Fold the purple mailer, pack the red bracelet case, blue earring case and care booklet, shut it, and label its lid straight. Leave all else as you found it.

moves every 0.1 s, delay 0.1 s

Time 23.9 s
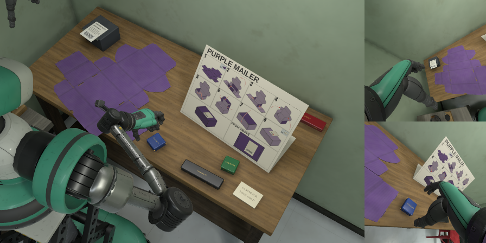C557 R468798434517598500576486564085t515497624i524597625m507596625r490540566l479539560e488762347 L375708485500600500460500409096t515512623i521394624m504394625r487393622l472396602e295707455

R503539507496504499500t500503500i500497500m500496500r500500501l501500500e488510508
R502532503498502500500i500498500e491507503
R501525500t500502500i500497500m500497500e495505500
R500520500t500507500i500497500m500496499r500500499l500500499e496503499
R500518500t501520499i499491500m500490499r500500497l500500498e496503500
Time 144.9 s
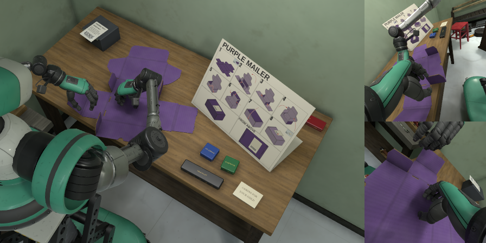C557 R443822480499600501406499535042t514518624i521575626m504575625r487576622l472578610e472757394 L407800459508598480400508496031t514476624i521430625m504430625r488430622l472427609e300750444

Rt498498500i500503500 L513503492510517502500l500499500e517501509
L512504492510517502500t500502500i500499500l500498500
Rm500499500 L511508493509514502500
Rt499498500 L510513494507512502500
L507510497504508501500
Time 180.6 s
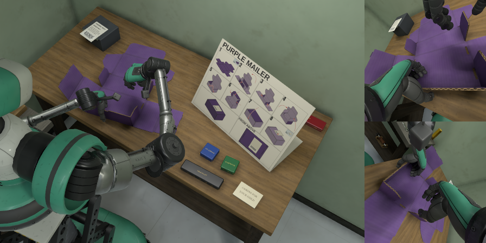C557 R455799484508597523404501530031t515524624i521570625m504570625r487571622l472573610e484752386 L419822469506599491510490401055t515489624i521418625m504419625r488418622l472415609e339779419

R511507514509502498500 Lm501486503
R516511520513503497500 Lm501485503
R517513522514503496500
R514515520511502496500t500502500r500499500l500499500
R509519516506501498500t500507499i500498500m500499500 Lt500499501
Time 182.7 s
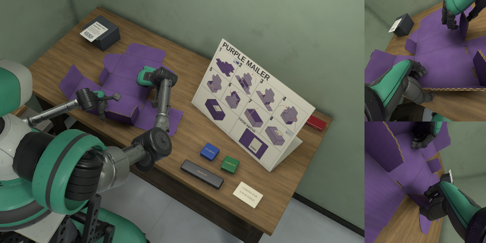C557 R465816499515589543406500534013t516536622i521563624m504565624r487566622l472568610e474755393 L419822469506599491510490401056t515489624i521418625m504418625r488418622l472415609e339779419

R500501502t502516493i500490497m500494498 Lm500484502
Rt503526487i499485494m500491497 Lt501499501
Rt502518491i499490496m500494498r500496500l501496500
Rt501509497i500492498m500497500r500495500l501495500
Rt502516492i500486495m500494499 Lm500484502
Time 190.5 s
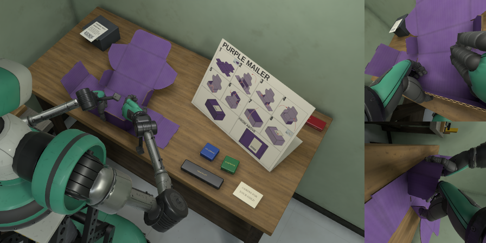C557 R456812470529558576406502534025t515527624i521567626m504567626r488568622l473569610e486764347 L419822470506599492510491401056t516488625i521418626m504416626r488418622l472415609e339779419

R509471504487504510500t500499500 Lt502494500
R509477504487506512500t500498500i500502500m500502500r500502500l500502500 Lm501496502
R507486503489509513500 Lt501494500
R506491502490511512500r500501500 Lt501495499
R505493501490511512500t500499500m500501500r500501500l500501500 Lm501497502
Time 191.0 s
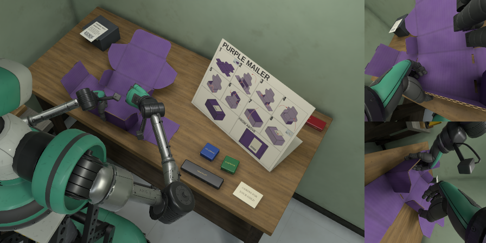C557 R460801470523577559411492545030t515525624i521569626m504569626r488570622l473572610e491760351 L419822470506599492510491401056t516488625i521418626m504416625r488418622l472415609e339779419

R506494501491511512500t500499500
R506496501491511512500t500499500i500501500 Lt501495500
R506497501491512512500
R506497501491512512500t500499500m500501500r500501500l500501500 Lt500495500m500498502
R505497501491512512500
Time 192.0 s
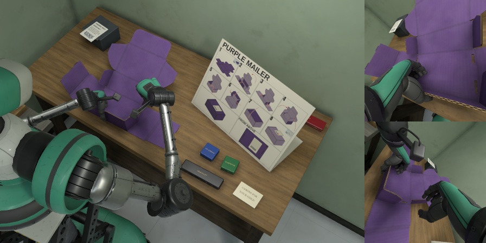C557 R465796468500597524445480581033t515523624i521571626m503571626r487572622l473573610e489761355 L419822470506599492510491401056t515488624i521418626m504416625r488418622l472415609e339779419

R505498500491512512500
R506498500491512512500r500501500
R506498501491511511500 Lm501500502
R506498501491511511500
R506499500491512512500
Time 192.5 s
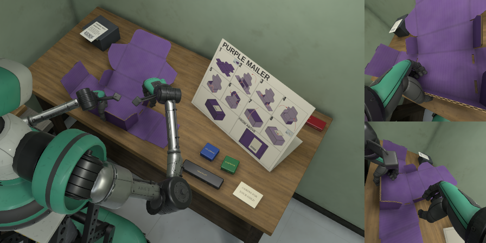C557 R467795467482598510468485594034t514522624i521571626m504572626r487572622l473574610e489761357 L419822470506599492510491401056t515489624i521418626m504417625r488418622l472415609e339779419

R506499500491512512500t501499500i500501500m500501500l500501500
R506499500491512512500
R506498500491512512500t500499500r500501500
R506498499491511511500t500499500
R506498499491511511500t500499500i500501500l500501500 Lm501500501
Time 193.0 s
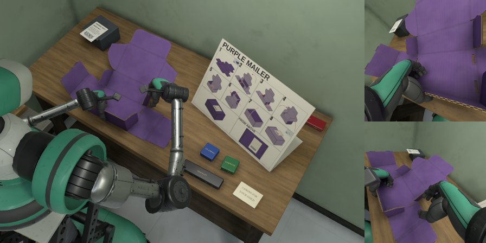C557 R469794466461592501493496600036t515521624i521572626m504573626r487573622l473575610e488762358 L419822470506599492510491401056t515489624i521418626m504417625r488418622l472415609e339779419

R506499500491512512500
R506500500491512512500t500499500 Lm501501501
R506499499491512512500 Lt500495501
R505499499491511512500m500501499r500501500
R506499499491511511500
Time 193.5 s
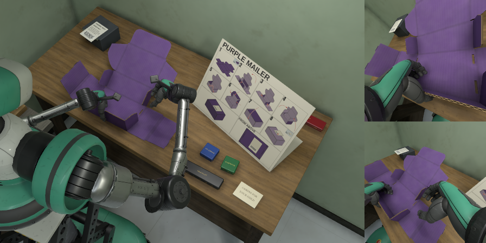C557 R471792464441581497513513598038t515520624i521573626m504573626r487574622l473576610e488762359 L419822470506599491510491401056t515489625i521418626m504417625r488418622l472415609e339779419

R506499499491512511500t500499500i500501500l500501500
R506500498491512512500 Lt500496500
R506500498491511512500 Lm500502502
R505499499491511512500 Lt500496499
R505499499491511511500
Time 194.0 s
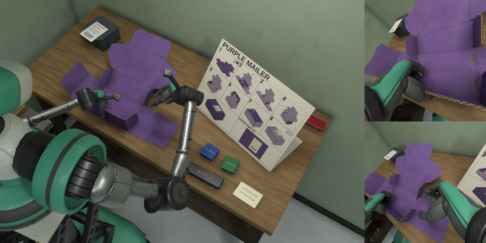C557 R473791463424565499528533590039t515520624i521574626m504574625r487574622l472576610e488762358 L419822470506599491510491401056t515488625i521418626m504417625r488418622l472415609e339779419

R503500500494507506500
hold
R500500501500500500500
Lm501502502
hold
Rt500493501i500509499m500504500r500501500
Rt499475500i500528496m499519500r500511500l499505499 Lm501502501
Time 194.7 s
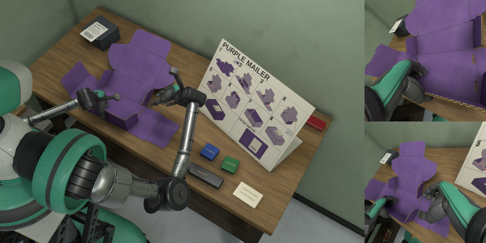C557 R474791463419559502532542585039t515520624i521574626m504574625r487574622l472576610e488762358 L419822470506599492510491401056t515489624i521418626m504418626r488418622l472415609e339779419

Rt500457492i500542489m499535495r500526498l499516497
Rt500456484i500539486m500546486r500544488l498531489
Rt500470483i500528485m500533486r500541484l497539479
Rr500526487l499527482 Lt501496500
Rt500495494m500508494r500512492l500513488
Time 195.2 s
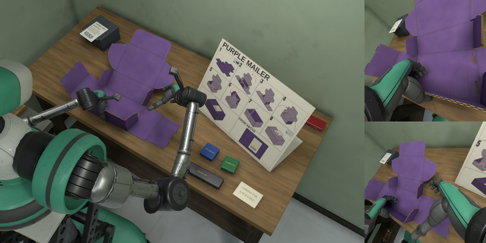C557 R474791463419559502532541585096t515469612i521624611m504622614r487619612l470610598e488762358 L419822470506599492510491401056t515489624i521418626m504418625r488418622l472415609e339779419

Rl500505494
R500501502500501501500t501501500i500499500m500501499r500500501l500502498
R500505506497505506500t500505504i500497502m500498502
R499510510495509511500t500502502m500499502l501499502
R499512513494511513500t500503503i500499501m501500500r500497502
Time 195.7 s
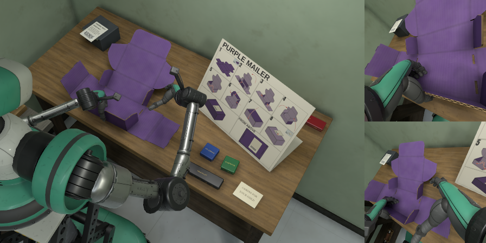C557 R474791464417556503533544584096t515466608i521629608m504629609r487629606l470623586e487763359 L419822470506599492510491401056t515489624i521418626m504417625r488418622l472415609e339779419

R499513513494512513500t500511507i500494504m500496501r500495504l501497503 Lt501495500
R499512513494512513500t500502503i500496504m500495505
R499512513494512513500t500501502m500497504r500495504l501498502
R498512513494512513500t500499500i500497503m500497504
R498513513494512513500i500495504m500495504r500496503l500498502
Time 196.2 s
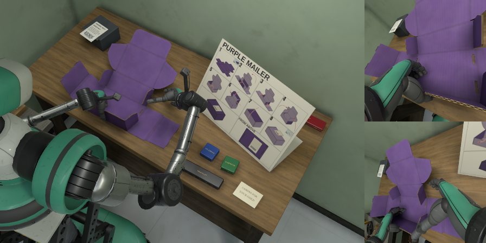C557 R473797471408535517536561571096t515471613i521624612m504624614r487623611l472617592e482766363 L419822470506599492510491401056t515489624i521418626m504417625r488418622l472415609e339779419

R498512512494512513500t500502501i500495504m500495504r500497502
R498512512494512513500t500503502i500495504m500494504r500496503l500497503
R498512512494511512500t500503502
R497512513494511512500t500503502i500496502m500496502r500496503l500497502
R493510515494510511500t500503502
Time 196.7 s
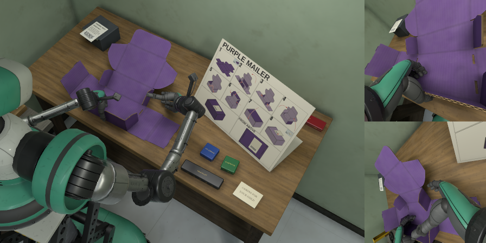C557 R472802478407515534533576556096t515475616i521617618m504617619r487618615l472614595e477768368 L419822470506599492510491401056t515489624i521418626m504417625r488418622l472415609e339779419

R489508515494509510500t500504502i500498501
R486505515496505506500t500506502i500495502m500498500
R483502514498502502500t500498499i500500501m500500501
R482500513498501501500t500501500i500499500m500499500
R483500512t500511504i500495502m500497501
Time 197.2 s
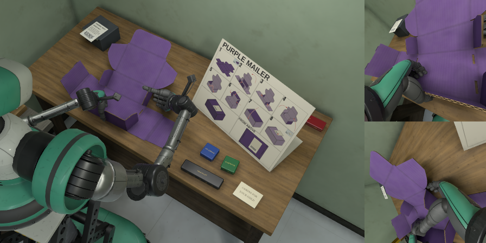C557 R466805485410505544527585545096t515481618i521612620m504614620r487615617l472612596e472770373 L419822470506599492510491401056t515489624i521418626m504417625r488418622l472415609e339779419

R490500508t500501500i500501499m500501500
Rt500497499m500501500
Ri500504498 Lt501495500
Ri501502499
R500501500501499499500
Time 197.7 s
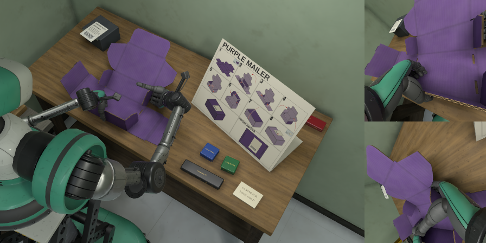C557 R461805488411505545527586544096t515481619i521614619m504614621r487615617l472612596e470770375 L419822470506599492510491401056t515489624i521418626m504417625r488418622l472415609e339779419

R497499495507499496500
R494498490513500492500
R492497487516500490500i500500501
R492497487517500490500
R491498487517500491500i500498501
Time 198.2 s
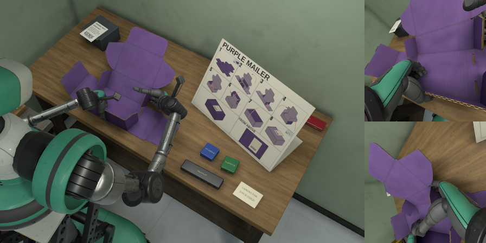C557 R459804485411507545535574557096t515480618i521616619m504614621r487615617l472612596e468774367 L419822470506599492510491401056t515489624i521418626m504417625r488418622l472415609e339779419

R491499487517500491500i500497501
R491500487517500490500i500497501
R491502488516500490500
R491503488516500491500
R491504487517500491500i501498501
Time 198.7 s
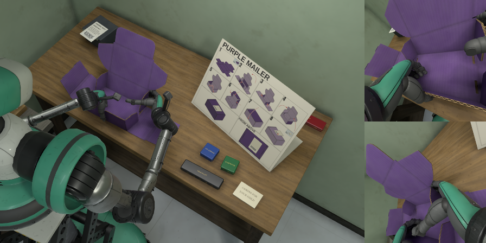C557 R454804477413510548547546576096t515480618i521615619m504614621r487615617l472612596e461779354 L419822470506599492510491401056t515489624i521418626m504417625r488418622l472415609e339779419

R491505487517499490500i501497502
R492505488516499491500e482505490
R494504493510500494500e490502494
R497502498504500498500i501496502e497501498
hold
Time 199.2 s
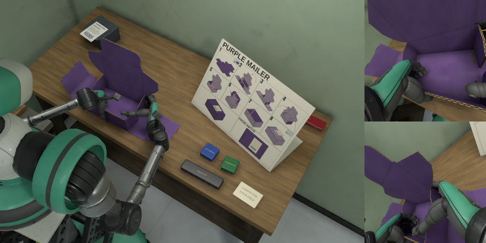C557 R451806471415510551552516584096t515480618i521615619m504614621r487615617l472612596e453781348 L419822470506599492510491401056t515489624i521418626m504417625r488418622l472415609e339779419

hold
R497502498505499497500i502496501e498500500
R495505495510498494500e496501500
R496508496513498492500e494501504
R497509500514499491500e494502509
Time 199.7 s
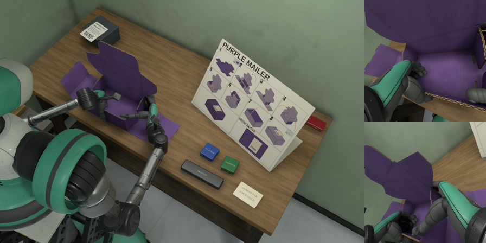C557 R450807470415510551552508585096t516480618i521613619m504614621r487615617l472612596e452782347 L419822470506599491510491401056t515489624i521418626m504418625r488418622l472415609e339779419

R498508501510499494500t493500500
Rt489499500 Li500500499
Rt483498500i503498501
Rt481498499 Lm500502502
Rt478498499 L500506498t502496500i500498500m500500502r500498500l500499500
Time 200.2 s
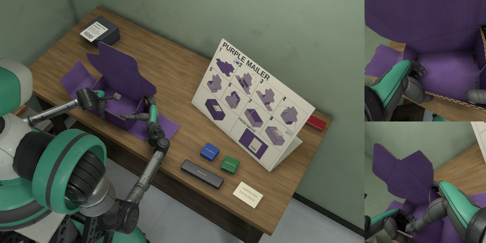C557 R450809470415509552552495586096t531480619i520613620m504614621r487615617l472612596e451782349 L419822470506599492510491401056t515489624i521418625m504418625r488418622l472415609e339779419

Rt476499498 L499495498e496496509
Rt474499498i503499501 L499482497r500499500e494494514
Rt471500498 L499472500499504499500t501498500e493495513
Rt471501497 L498471500501510500500t501497500i500502500m500501499r500502500l500502500e491496510
L498476501503514501500e488495510
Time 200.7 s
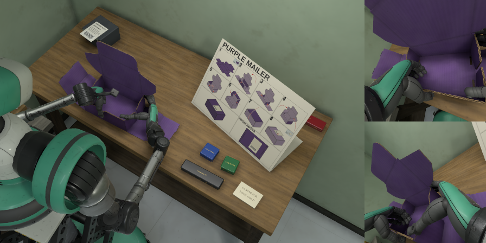C557 R450808470415509552552496586096t526477618i522614620m504614621r487615617l472612596e451782349 L418814469506599490505490401054t516486624i521417625m504418627r488416622l472414609e337777423

Rt472503498 L498482502503517501500t500499500i500503500m500502499r500502500l500503500
Rt473504498 L498485502503518501500t499501500r500502500
Rt475504498i501499501 L498485503503518501500t499499500i500502500m500503499r500503500l500503500
Rt475504498 L497485503503518500500t499497499m500501499r500503500
Rt477504498 L495485503503518500500t500488499i500506500m500503500r500505500l500504500
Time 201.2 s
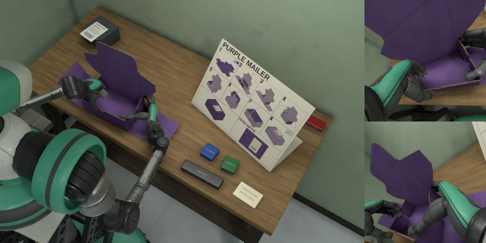C557 R450808470415510552552496586096t524478618i522614620m504614621r487615617l472612596e451782349 L417804470501600495474496404049t515485624i521420625m504421625r488420622l473419609e329774428

L492485503502518500500t500498500i500504500m500503500
Ri500498500 L489485504501518499500t501491499i500506500m500504500r500505500l500504500
Rt479502499 L485486505500517498500t500502500i500501500m500502500r500502500l500502500
L480488506499515497500t500497500i500502500r500505500l500505500
Rt480501499 L476489506497513497500t501484497i500509499m500505499
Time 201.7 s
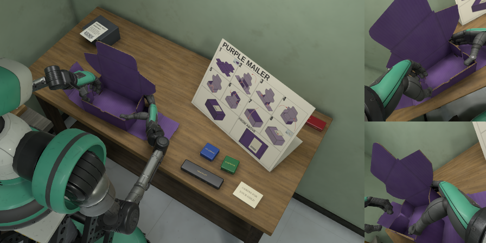C557 R450808470415510552551496586096t525479618i521613620m504614621r487615617l472612596e451782349 L411796472502600498444500417036t516477624i521426625m504425625r488426622l473424609e317769432

Rt481501499 L475490507496512496500t499498500i500504500m500505500r500504500l500504500
Rt481501499 L474491507496511496500t499502501i500504500r500503500l500503500
Rt479501499 L474491507496511496500t499504502i500503501m500504501r500505500l500505500e466476502
R499507499503500498500t479500499 L474490507496511496500m500504500
Rt476500499 L474490507496510496500t500496500i500504500m500505500r500505500l500505500
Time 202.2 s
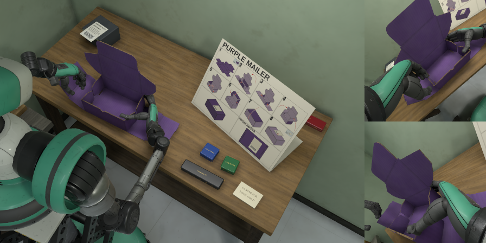C557 R450808470415510551551496586096t528480618i521613619m504614621r487615617l472612596e451782349 L397791474508599491427499431025t515473624i521434625m504431625r488433622l473431609e299759433

L474490507496510496500i500504500m500505500
R499507498 L475491507496510497500t501492498i500505499m500502500
Ri501500501 L485495505497507498500t502481494i500511497m500504498
Lt500499500i500501500m500501500
Lt500495498i500503499m500503499
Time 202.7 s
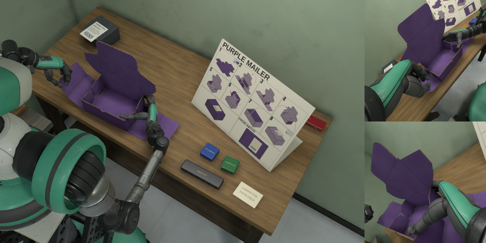C557 R450808470415510552551496586096t526479618i521615619m504614621r487615617l472612596e451782349 L386786477511598484417500444003t516459621i521444624m504438624r488437622l473435609e286747433

Rt477501499 L501500501t499510503i500494501m500500501
Ri501497501 L499501500499499499500i500496501l500501500
Rt475502499 L491507499495496495500
L483514498491493491500i500498501r500501500
Rt474503499 L479517498489492489500i500501500
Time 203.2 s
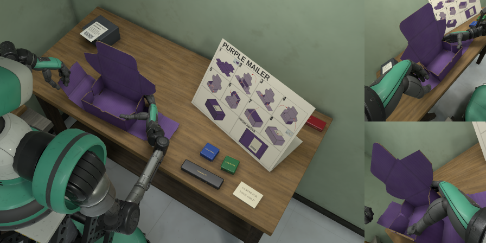C557 R450808470415510552551496586096t526478618i521614620m504614621r487615617l472612596e451782349 L384788476517596479420501441015t515468624i521438625m504438625r488437622l473436609e284746431

Rt474503499 L479517497488491488500i500501500
Rt473503499 L479517498487491488500t500499500m500501500
L479518498488491489500t500501500m499500500r500501500l500501500
Rt472504498 L479518498488491489500t500495499i500503499m500501499
Rt472505498 L479518497488491488500t500499500i500501500m500501500
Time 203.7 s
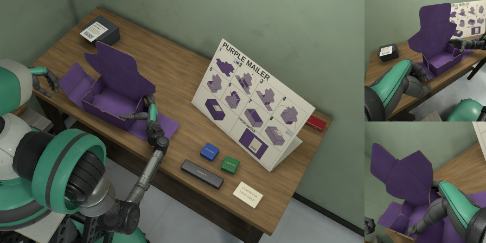C557 R450808470415510551551496586096t525478618i521614620m504614621r487615617l472612596e452782349 L374797474541584464431503428014t515468624i521439625m504438625r488438622l473436609e275740421

Rt471505498 L480518497488491488500t500496499i500502499
Rt471504498i501499500 L482520499488492488500t501490497i500505498m500503499
Rt470504497 L488522506489492488500t500501500i500499500m500501500
Rt470504497 L496525513489493487500
Rt470504497 L504526522490493487500t499506502m500499501
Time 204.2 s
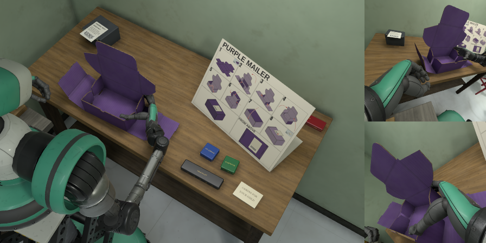C557 R450807470415510552551497586096t522480618i521613619m504614621r487615617l472612596e452782349 L365806474565563457444501417006t516463623i521442624m504440625r488439622l473437609e277750408

L511525528492494488500i500499501
Rt471504497 L517517529495496492500
Ri502499501 L520507529
Rt470504497 L519501529
Rt469504497i502499501 L518500527500500501500
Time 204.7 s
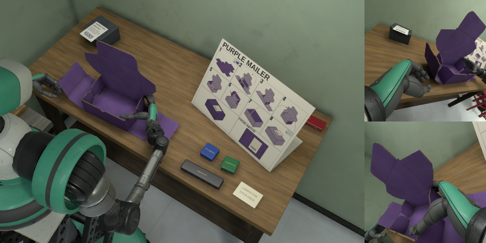C557 R450807470415510552552497586096t522479618i521614619m504614621r487615617l472612596e452782348 L373814488576547456450501414012t515467624i521440626m504440625r488439622l473437609e293765414

Rt469503497 L511500517
L504500507
Rt468504496
hold
Rt468506496 L502499500501500500500t500502500i500498500m500498500r500498500l500498500
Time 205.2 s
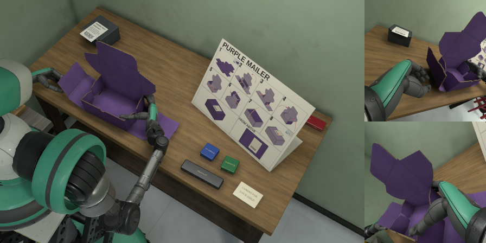C557 R450807470415510552552497586096t521477618i521614619m504614621r487615617l472612596e452782348 L376814493576548456450501414012t515467624i521440626m504440625r488439622l473437609e298767421

L508492495504504500500
L514484488509508500500t500502500i500498500m500498500r500498500
L516482485512510500500t500503500i500497500m500497500r500497500l500497500
Rt471504497 L516484485513511500500r500498500l500498500
L515487486514512500500t500504500i500496500m500496500r500497500l500496500
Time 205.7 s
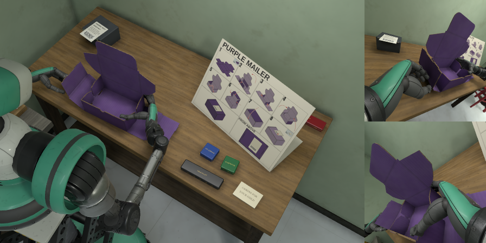C557 R450807470415510552552498585096t520478618i521614620m504614621r487615617l472612596e452782348 L381808488571554455440512421018t515470624i521436626m504436625r488435622l473433609e297766419

Rt472504497i502498501 L515490487514512500500t500502500m500498500l500498500e500498503
L515492488514512500500t500504500i500495500m500496500r500496500l500496500
Rt469505497 L514493490514512500500t500502500m500498500r500498500l500498500
L514495490514513500500t500504500i501494499m500496500r500496500l500496500
Rt469505496 L514496491514513500500m500498500r500498500l500498500
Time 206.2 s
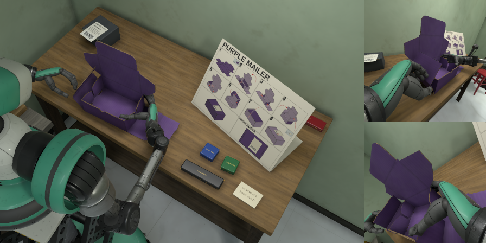C557 R450807470415510552552497586096t522477618i521614620m504614621r487615617l472612596e452781348 L388804481561566456425531442028t514474624i521430625m504432625r488431622l473429609e297766421

Rt469505496 L513498493514512500500t501504500i501494500m500496500r500496500l500496500
Rt469506496i502498500 L513499493514512500500t501503500i500497500
Rt472505497 L513499494514512500500t500504500m500495500r500496500l500497500
L512500495514512500500t500504500i499500500m500494500r500497500l500497500
Rt473504497 L512500496514512500500m500493500r500497500
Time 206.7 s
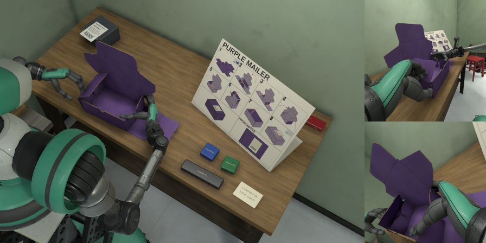C557 R450807470415510552552497586096t521478618i521612619m504614621r487615617l472612596e452781348 L394803477551577462415543471038t515480624i521425625m504428625r488426622l473424609e301767424

Rt486505501i500501500m500499500r500496502l500496503 L511501497513511500500m500494501
Rt491509503i500499501m500498501r500495503 L507500499508507500500
Rt492514504i500496502m500497501
Lm501498501
Rt487507502l500498501 Lm501500500
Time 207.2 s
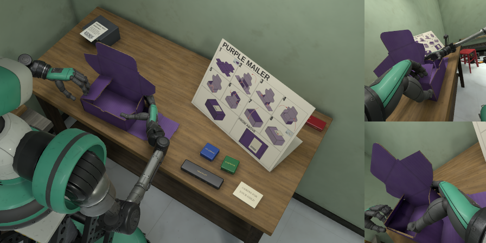C557 R450809470415510551551496586096t529486620i520612620m504611622r488610620l472608599e452781349 L398803476547582468412546489044t515482624i521425625m504421625r488424622l473422609e304767426

R498505500t486501501i501500500r500499500
Rt485498500l500499501 Lm500501500
Rt485497500i501502499m500501500 Lm500501500
Rt485497500 Lm500502500
hold
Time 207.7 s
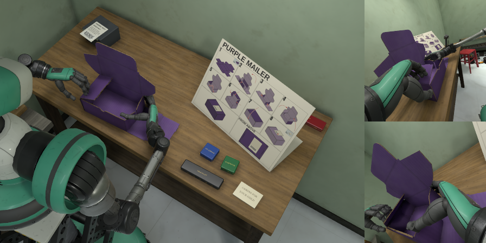C557 R450809470415510551551495586096t531484620i520613619m504611622r488609620l472607600e451782349 L398803476547582468412546489043t515482624i521425625m505422625r488424622l473422609e304767426

Rr500499501l500499501
Rt485499499m500502499r500506497l500505496 Lm499502500
hold
Rt484500501m500500501r500498501l500498501 Lm499502500
Rt485501501 Lm500501501
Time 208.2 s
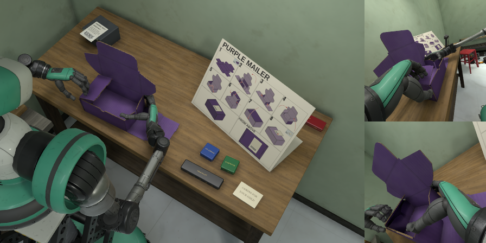C557 R450808470415510551551495586096t531483619i520614619m504613621r488614618l473608599e451782349 L398803476547582468412546489042t515482624i521425625m504424625r488424622l473422609e304767426

Rt485505502i501497501m500497501
Rt485504501i501498501m500498500
Rt485502501
Rt484500501i501500501m500501500
Rt484499501 L502501501502502501500t500502500i500498500m500498500r500498500l499498500
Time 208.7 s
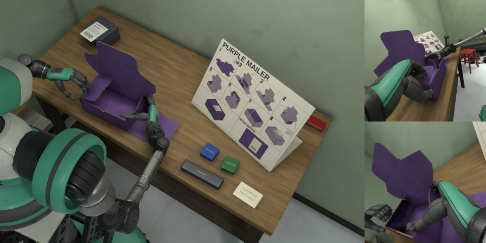C557 R450809470415510551551495586096t531484620i520613619m504611622r488608621l473603603e451782349 L398803476547582468412546489042t515482624i521425625m504424626r488424622l473422609e304767426

Rt484500500 L507503501507506501500
Rt485502501i501498501m500499501r500499501l499502499 L511504501512510500500t500503500i500497500m500496499r500497500l500496500
L512505502514512500500m500496499
L512505503515513500500t500503500i500497500m500495500r500497500l500497500
Rt484501501i501498501r500499500 L511507504515513501500t500503500m500495500
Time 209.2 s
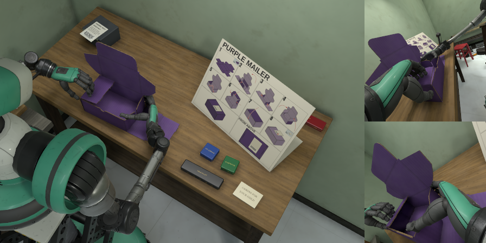C557 R450809470415510551551495586096t531483620i520614620m504611623r488607622l472604602e451782349 L402805477543587476412546510048t515485624i521422625m504421625r488420622l473418609e308767429

L510508505514512502500t500501500i500499500m500498501r500499500l499500500
Rl500499500 L510509506511512506500r500501500l500501500
Ri501498501 L509510507509512510500t500498500i500502500m500503500r500503500l500502500
L508511507508511513500t501493500i500503500m500501500r500505500l500504500
L507513506508510515500t501492500i500503501m500501500
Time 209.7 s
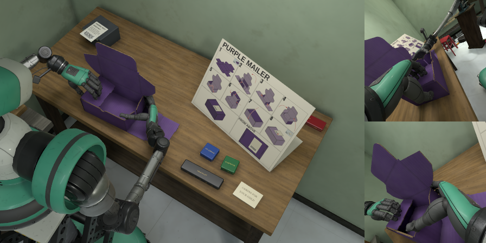C557 R450809470415510552551495586096t531482620i520614620m504611623r488607622l472602604e451782349 L406809480529595487414532539050t515485624i521421625m504419625r488421622l472419609e317766437

L504516504508509515500t500493499i500504500m500502500r500503500l500504500
Rt484502501 L503520503508509514500t500495499i500504500m500503500r500503500l500503500
L503523502508508513500t500495500i500504500m500503500r500503500l500503500
Rr500499500 L503521501507506511500t500496500i500504500m500503500r500503500l500503500
L502513500504503506500t500495500i500504500m500503500r500503500l500503500
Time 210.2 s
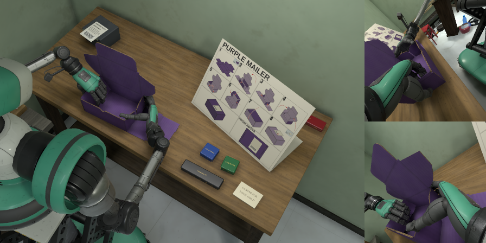C557 R450809470415510552552495586096t531482620i519613620m504611623r488606622l472602604e451782349 L407819482503600499417503556039t516478624i521425625m504422625r488426622l472424609e326762444

Lt500493499i500505500m500503500r500503500l500503500
Lt500491498i500505499m500503499
Lt500489498i500506499m500503499r500502500l500502500
Lt500488498i500506499m500503500r500502500l500502500
Lt500489498
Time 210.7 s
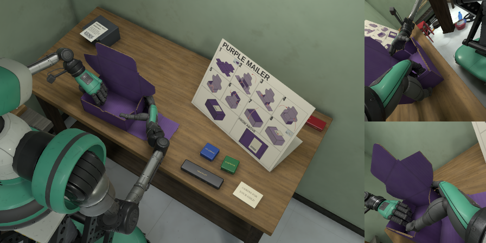C557 R450809470415510552552495586096t531482620i519613620m504611623r488606622l472602604e451782349 L407821482499600501418499557033t516476624i521429625m504427624r488430622l472428609e328762445

Lt500493499i500504500
Lt500495499i500502500m500499500
Lt500493499i500503499
L500501500t500492498i500504499
Lt501485496i500507498m500502499
L499501500t501481495i500510498m500504499
L499500499t501480495i499512498m500504500r500501500l500501500
L500500499t501481495i499512498m500503500
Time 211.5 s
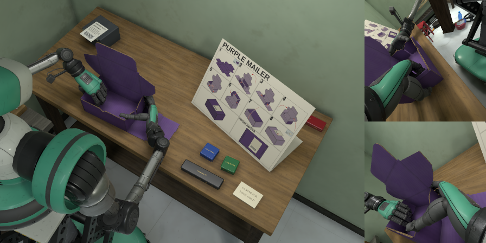C557 R450809470415510552552495586096t531482620i519613620m504611623r488606622l472602604e451782349 L406821483499600501418499557029t515473623i521429625m504429624r488431622l472429609e328762445

L500500499t502480494i500514497m500504499r500502500l500502500
L500499499t502479493i500515496m500505498r500503500l500503500
L500499499t502478493i500516496m500505499
L500499499t502477492
L500499499t503476492i499517495m500504499l500501500
